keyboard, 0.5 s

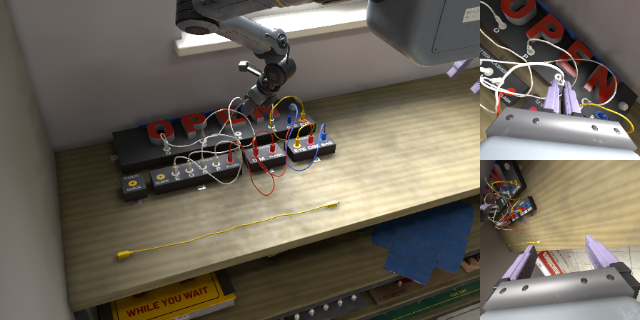R 635 658 1193, -53 85 -5, 84 53 12, 94. L 21 783 1249, -42 83 37, 60 -5 80, 11. Base. Camera 897, 0 62 79, 100 0 0

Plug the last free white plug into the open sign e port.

L> a18 f67 w20 i4 e2 j9 x11
